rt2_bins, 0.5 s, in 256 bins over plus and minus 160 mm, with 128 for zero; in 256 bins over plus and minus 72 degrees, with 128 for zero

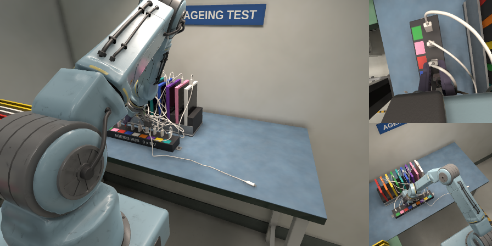R 568 288 877, 0 57 -82, 100 0 0, 15. Camera -77 -248 1271, 82 34 -45, 38 -92 0

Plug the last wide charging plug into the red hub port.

0 127 129 121 129 127 128 255
